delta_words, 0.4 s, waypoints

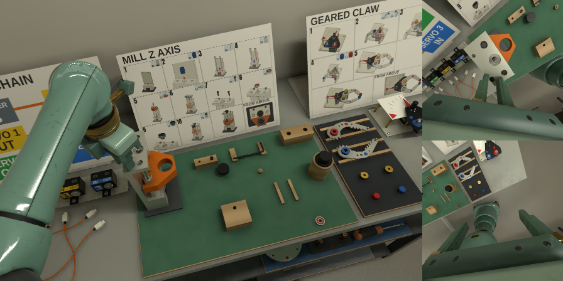R 497 310 296, 0 100 0, 100 0 2, 110. L -215 500 310, 0 100 0, 81 0 -59, 18. Base. Camera 737, -6 82 58, 100 7 0

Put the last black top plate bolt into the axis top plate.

R right 0 L right 2 up 36 away 3 ccw 2 B500500500
